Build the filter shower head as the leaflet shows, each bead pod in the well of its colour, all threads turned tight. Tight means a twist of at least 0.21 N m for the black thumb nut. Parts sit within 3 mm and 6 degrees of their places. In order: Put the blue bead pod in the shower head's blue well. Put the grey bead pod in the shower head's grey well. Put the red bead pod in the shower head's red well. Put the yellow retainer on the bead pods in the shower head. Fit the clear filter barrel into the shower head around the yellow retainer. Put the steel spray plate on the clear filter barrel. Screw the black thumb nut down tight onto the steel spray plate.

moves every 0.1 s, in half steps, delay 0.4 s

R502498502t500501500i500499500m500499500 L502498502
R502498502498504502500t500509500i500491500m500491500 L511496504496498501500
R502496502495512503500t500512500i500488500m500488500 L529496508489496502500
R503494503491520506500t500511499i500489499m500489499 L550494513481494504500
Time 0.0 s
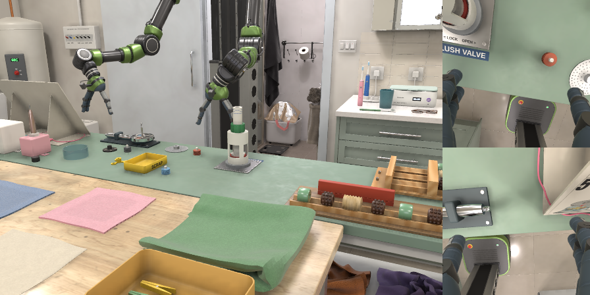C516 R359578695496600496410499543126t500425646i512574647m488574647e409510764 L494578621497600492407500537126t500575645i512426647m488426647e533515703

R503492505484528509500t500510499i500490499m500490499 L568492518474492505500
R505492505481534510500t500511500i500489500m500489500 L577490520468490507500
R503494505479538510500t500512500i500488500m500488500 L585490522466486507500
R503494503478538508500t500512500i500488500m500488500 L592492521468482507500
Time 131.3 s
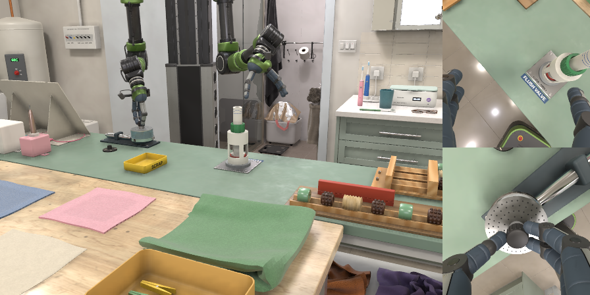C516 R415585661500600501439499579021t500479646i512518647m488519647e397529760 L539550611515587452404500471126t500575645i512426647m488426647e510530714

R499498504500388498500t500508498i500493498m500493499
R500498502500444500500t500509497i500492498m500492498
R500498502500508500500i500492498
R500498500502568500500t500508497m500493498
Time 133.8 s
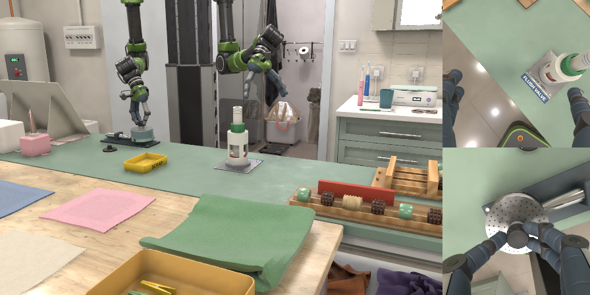C516 R415584661500600500422500563021t500480645i512517647m488519647e398529758 L539550610515587452404500471126t500575645i512426647m488426647e510530714

R499498504500448498500t500507501i500499500
R499498506t500508501i500500501m500494500
R498500508t500501500i500499500m500499500
R499500506t500511495i500490497m500491497
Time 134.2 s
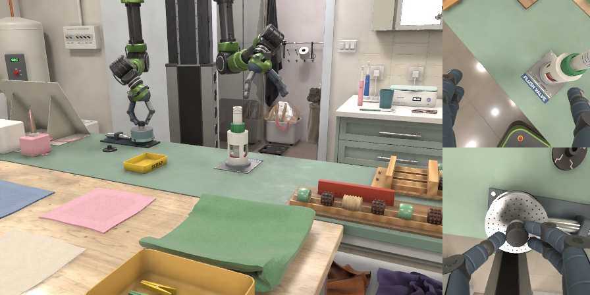C516 R415584662500600500400500507025t500478645i512520646m488521647e398530748 L540550611515587452404500471126t500575645i512426647m488426647e510530714

Rt500522488i500481492m500482492
Rt500529483i500474488m500477489
R497498503500500500500t500528485i500475489m500480491
Rm500480491
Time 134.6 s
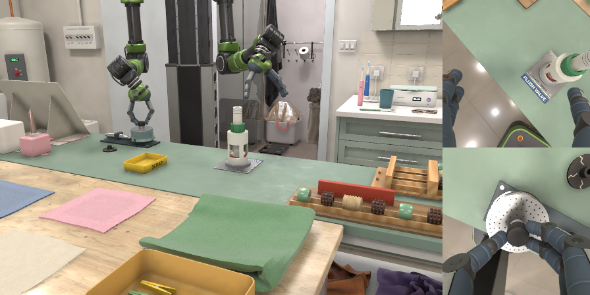C516 R415584662500600499400500490021t500481646i512520647m488518647e398530747 L540550610515587452404500471126t500575645i512426647m488426647e510530714

R497494503500500500500
hold
R498496502500504500500
R500496502500514500500
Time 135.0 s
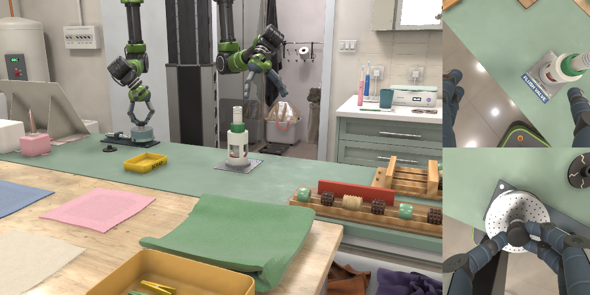C516 R415585662500600500401500490015t500483644i512518646m488514646e398530747 L540550610515587452404500471126t500575645i512426647m488426647e510530714

R500494502500528500500
R500494502500538500500
R500496502500542498500
R500494502500542498500
R500494502500540498500
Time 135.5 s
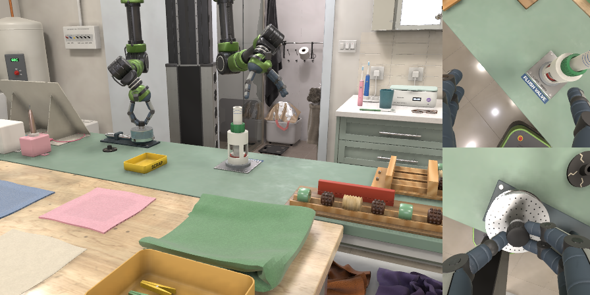C516 R415585662500600500400500496015t500483644i512518646m488514646e398530748 L540550610515587452404500471126t500575645i512426647m488426647e510530714

R500494502500534500500
R499494504498526500500
R499494504498520500500
R499494504498516498500
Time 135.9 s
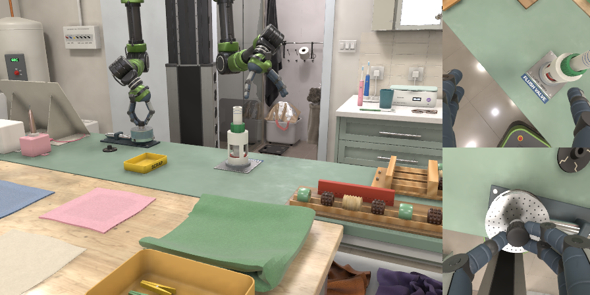C516 R415585662500600500402500520015t500483644i512518646m488514646e398530752 L540550610515587452404500471126t500575645i512426647m488426647e510530714

R499494504500516498500
R499494504500516498500
R499494504500516500500
R499494504500516500500
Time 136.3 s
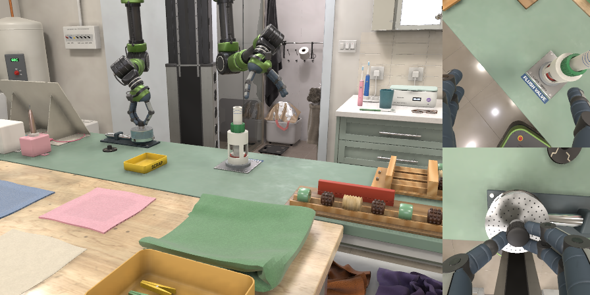C516 R415585662500600500405500532015t500483644i512518646m488514646e398530754 L540550610515587452404500471126t500575645i512426647m488426647e510530714

R499494504500516500500
R499494504498516498500
R499494504498516498500
R499494504498516498500
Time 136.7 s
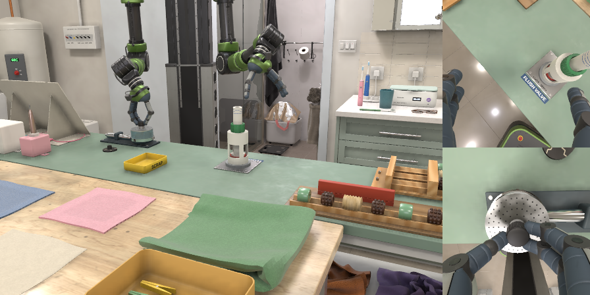C516 R415585662499600500408499540015t500483645i512518646m488514646e398530756 L540550610515587452404500471126t500575645i512426647m488426647e510530714

R499494504500516500500
R499494504500516500500
R499494504500516498500
R499494504498516498500
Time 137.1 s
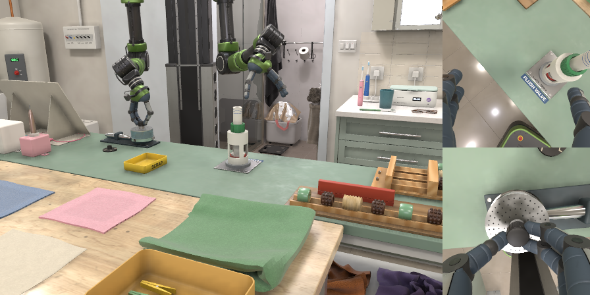C516 R415585662500600500412500548015t500483645i512518646m488514646e398529757 L540550610515587452404500471126t500575645i512426647m488426647e510530714

R499498504500496500500
hold
R499498504
hold
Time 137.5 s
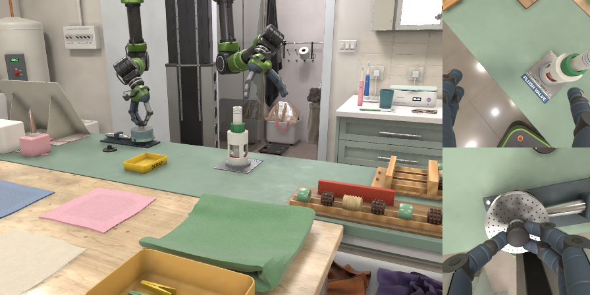C516 R415585662500600500416500554015t500483645i512518646m488514646e398529758 L540550610515587452404500471126t500575645i512426647m488426647e510530714

Ri500475489m500481492
Rt500517493i500485495m500489496
Rt500503499i500497499m500498499
Rt500499500i500501500m500501500
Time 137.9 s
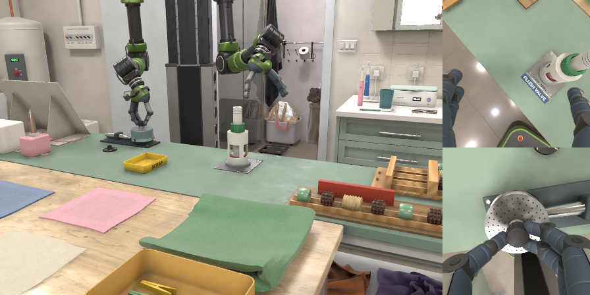C516 R415585662499600500414499551016t500483645i512518646m488514646e398529757 L540550610515587452404500471126t500575645i512426647m488426647e510530714

Rt500498500i500502500m500502500
Rt500498500i500503500m500503500
Rt500496500i500505500m500507500
Rt500495500i500505500
Ri500502500m500505500
Rt500498500
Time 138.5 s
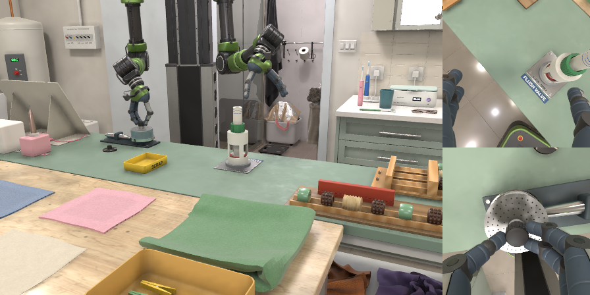C516 R415585662499600500414499551022t500479645i512521646m488516646e398529757 L540550611515587452404500471126t500575645i512426647m488426647e510530714

hold
R500490502t500493500i500507500m500508500
R500468502498500500500t500489500i500511500m500512500
R499448506492500498500t500490500
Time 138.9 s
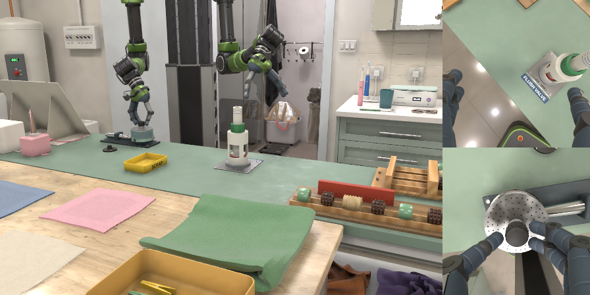C516 R415585662499600500414499551032t500475645i512524646m488523646e398529757 L540550610515587452404500471126t500575645i512426647m488426647e510530714

R497440516478500495500i500506500
R494442527465500493500
R492448539457500491500
R487454550455500490500
R484458568455500489500
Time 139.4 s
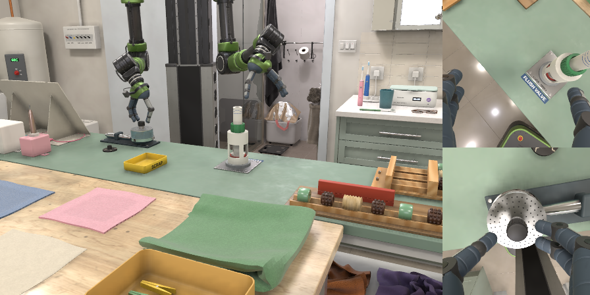C516 R415579662500600497414501551052t500465645i512534646m488534646e398529760 L540550610515587452404500471126t500575645i512426647m488426647e510530714

R483464578457500489500
R485472581461500492500
R487482569471500494500
R493490542482500496500
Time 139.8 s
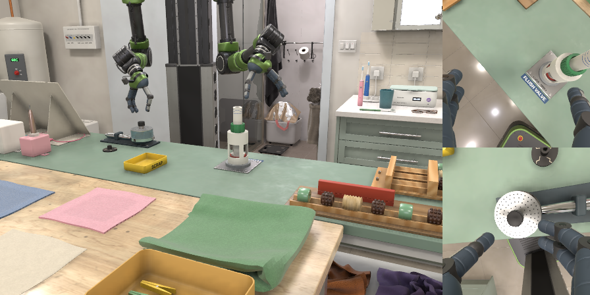C516 R414570668506596473415519549054t500463645i512535646m488535646e401522781 L540550611515587452404500471126t500575645i512426647m488426647e510530714

R497496516492500498500
hold
hold
hold
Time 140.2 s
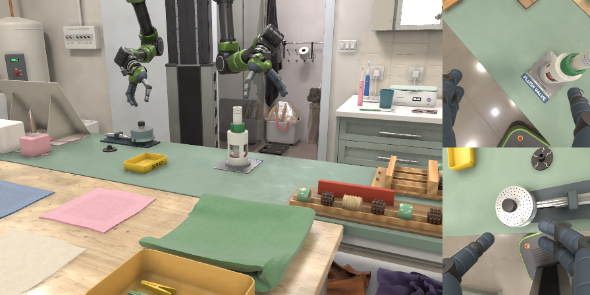C516 R411565681510587453416533543054t500463645i512535646m488535646e416510797 L540550611515587452404500471126t500575645i512426647m488426647e510530714

hold
hold
hold
hold
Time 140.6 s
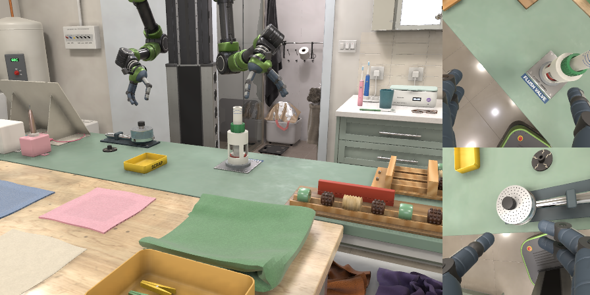C516 R411565681511586451416534542054t500463645i512535646m488535646e417510798 L540550611515587452404500471126t500575645i512426647m488426647e510530714

R500500502
hold
hold
hold
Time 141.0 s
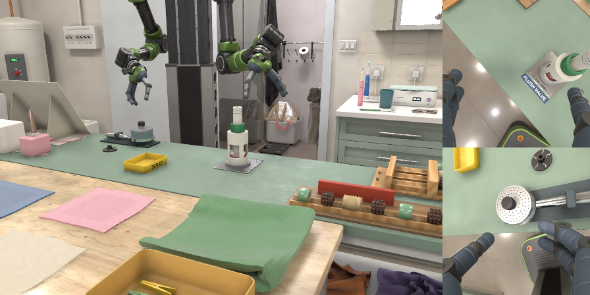C516 R411565682511586451416534542054t500463645i512535646m488535646e416510798 L540550611515587452404500471126t500575645i512426647m488426647e510530714

hold
hold
hold
hold
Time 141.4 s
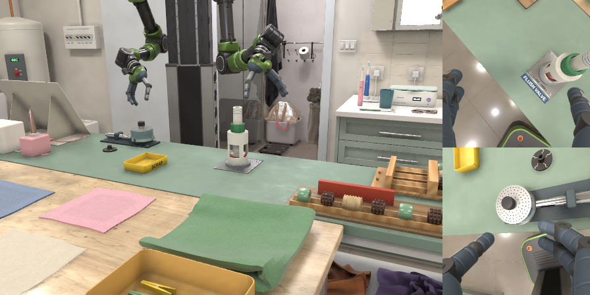C516 R411565682511586451416534542054t500463645i512535646m488535646e416510798 L540550611515587452404500471126t500575645i512426647m488426647e510530714

hold
hold
hold
hold
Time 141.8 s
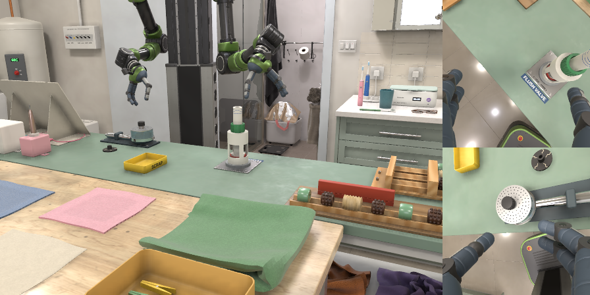C516 R411565682511586451416534542054t500463645i512535646m488535646e416510798 L540550611515587452404500471126t500575645i512426647m488426647e510530714

done
